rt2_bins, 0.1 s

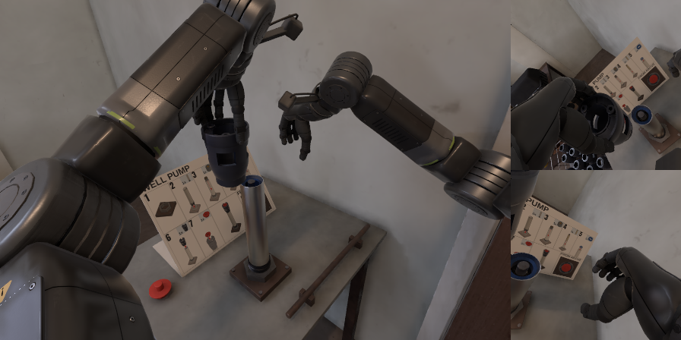R 619 -132 382, 18 0 -98, 98 0 18, 56, tips 15 11 124, 21 83 126, 4 82 125, -13 82 122, -27 85 109. L 592 35 477, 6 -1 -100, -99 -13 -5, 80, tips 15 0 125, 22 -95 125, 3 -96 125, -12 -93 121, -27 -91 108. Base. Camera 117 183 665, 80 -33 -50, -42 -90 -7

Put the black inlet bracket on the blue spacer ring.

0 128 128 128 128 128 128 105 128 128 128 128 128 128 128 128 128 128 128 128 128 128 128 132 115 125 130 127 138 81 128 128 128 128 129 128 128 128 128 128 128 128 128 128 128 128 128 128
